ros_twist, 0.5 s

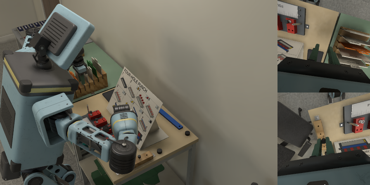R 308 -296 150, 0 0 -100, 1 100 0, 15. L 339 294 182, 1 0 -100, 1 100 0, 31. Base. Camera -168 -1279 1280, 40 69 -60, 85 -53 -4

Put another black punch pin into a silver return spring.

right_twist: {linear: {x: -0.019, y: 0.248, z: 0.022}, angular: {x: 0.00, y: 0.00, z: 0.00}}
right_gripper: {position: 0.000}
left_twist: {linear: {x: 0.000, y: 0.000, z: 0.000}, angular: {x: 0.00, y: 0.00, z: 0.00}}
left_gripper: {position: 0.031}
cmd_vel: {linear: {x: 0.000, y: 0.000}, angular: {z: 0.000}}
